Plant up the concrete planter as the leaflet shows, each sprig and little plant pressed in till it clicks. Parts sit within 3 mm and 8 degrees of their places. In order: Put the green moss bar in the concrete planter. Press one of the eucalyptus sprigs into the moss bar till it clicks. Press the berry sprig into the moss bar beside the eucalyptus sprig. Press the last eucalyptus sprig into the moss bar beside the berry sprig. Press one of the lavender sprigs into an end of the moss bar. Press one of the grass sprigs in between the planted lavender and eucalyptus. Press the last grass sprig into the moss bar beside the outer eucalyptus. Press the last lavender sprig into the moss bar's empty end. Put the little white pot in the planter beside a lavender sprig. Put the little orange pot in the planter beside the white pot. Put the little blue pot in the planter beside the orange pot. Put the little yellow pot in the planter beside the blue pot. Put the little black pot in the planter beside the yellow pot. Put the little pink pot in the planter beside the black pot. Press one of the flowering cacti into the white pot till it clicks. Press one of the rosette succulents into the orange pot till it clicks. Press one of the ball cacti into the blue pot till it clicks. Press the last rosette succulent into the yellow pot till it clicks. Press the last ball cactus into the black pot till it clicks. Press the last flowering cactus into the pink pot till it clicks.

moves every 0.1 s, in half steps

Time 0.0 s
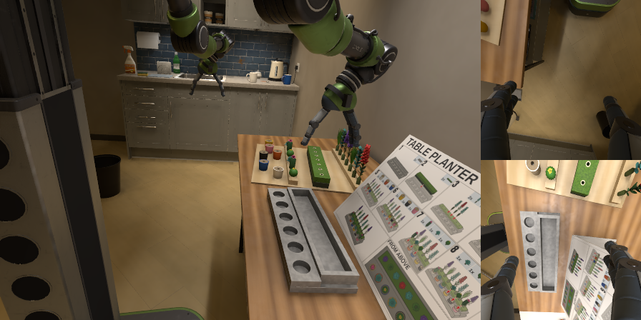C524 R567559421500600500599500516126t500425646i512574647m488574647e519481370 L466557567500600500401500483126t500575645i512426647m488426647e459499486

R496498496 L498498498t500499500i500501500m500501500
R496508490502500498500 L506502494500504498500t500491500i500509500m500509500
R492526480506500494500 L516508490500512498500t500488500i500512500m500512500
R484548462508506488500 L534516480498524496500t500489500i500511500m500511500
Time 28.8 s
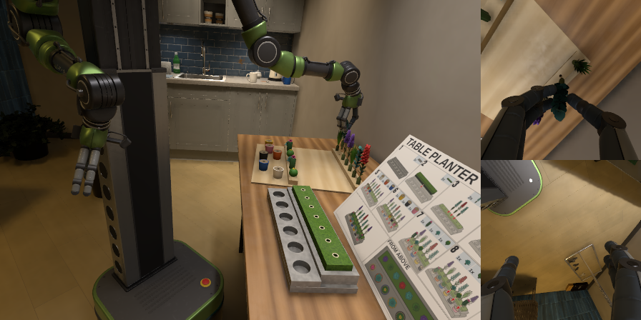C524 R409587395482593469540478411126t500425646i512574647m488574647e363500447 L621577525500600500585500552015t500517644i512485646m488485646e522507503

hold
hold
hold
L496498498
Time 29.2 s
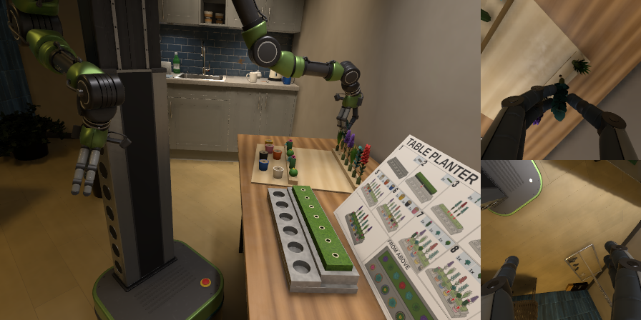C524 R409587395482593469540478411126t500425646i512574647m488574647e363500447 L621577525500600500585500552015t500517644i512485646m488485646e522507503

hold
hold
hold
L496474500498500500500
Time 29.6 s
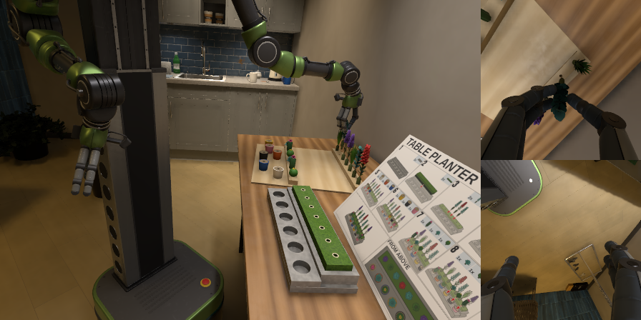C524 R409587395482593469540478411126t500425646i512574647m488574647e363500447 L621577525500600500585500552015t500517644i512485646m488485646e522507503

L496448500
L496420498498500502500
L490406490
L470412468
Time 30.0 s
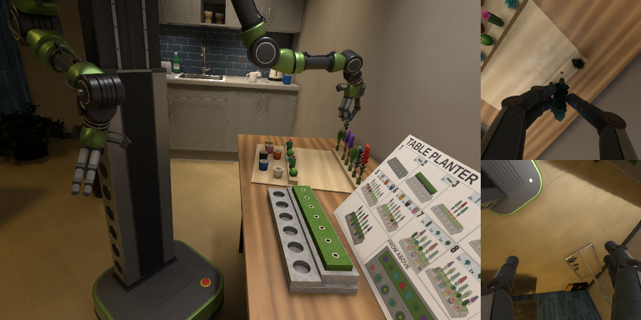C524 R409587395482593469540478411126t500425646i512574647m488574647e363500447 L621565525499600499585501552015t500517644i512485646m488485646e521507503

L446432444498504502500
L422458420498506502500
L408478404498508504500
L402490398500508504500
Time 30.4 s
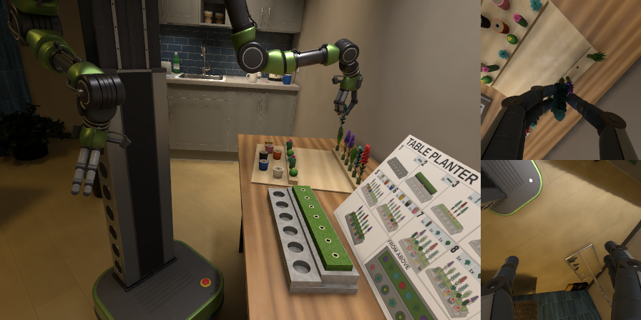C524 R409587395482593469540478411126t500425646i512574647m488574647e363500447 L609558512498600499587502550015t500517644i512485646m488485646e511512499

L400496394500510504500
L400500394498512502500
L400500392498514502500t500481492i500518492m500519492
L402502392498516504500
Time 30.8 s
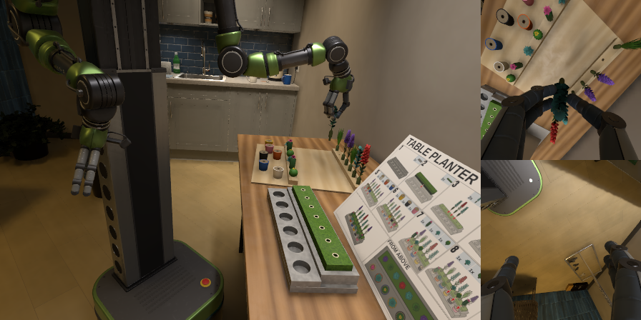C524 R409587395482593469540478411126t500425646i512574647m488574647e363500447 L593558494497600499590503544015t500517644i512485646m488485646e496516495

L406502388498518504500
L412504386498520504500
L416506382498522502500
L422510378498526502500
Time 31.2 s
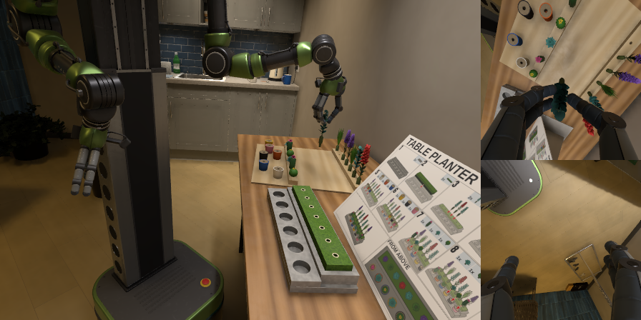C524 R409587395482593469540478411126t500425646i512574647m488574647e363500447 L580559478496600499594504535015t500517644i512485646m488485646e484518494

L428512374498528502500
L434516372498528502500
L439518370498528502500
L447520366498528502500
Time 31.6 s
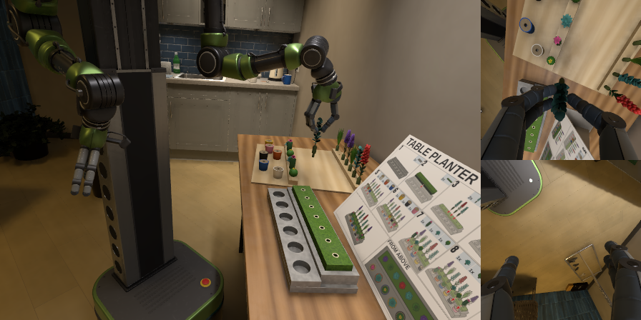C524 R409587395482593469540478411126t500425646i512574647m488574647e363500447 L568561455495600500598505518015t500517644i512485646m488485646e480518495

L453520364498528500500
L461522362498526500500
L465524360498524500500
L469526360498522502500
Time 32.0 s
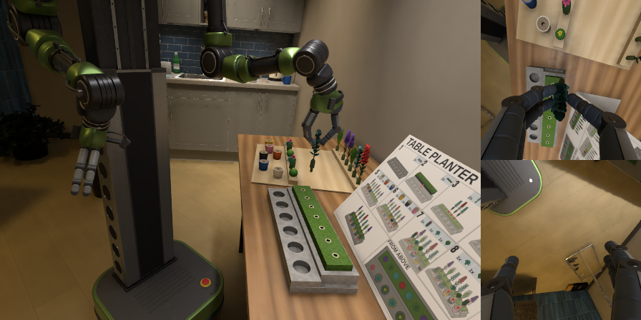C524 R409587395482593469540478411126t500425646i512574647m488574647e363500447 L562565432495600500600505504015t500517644i512485646m488485646e484518491

L469526360498520500500
L471526364498518500500
L471524370498516500500
L476520392498512500500
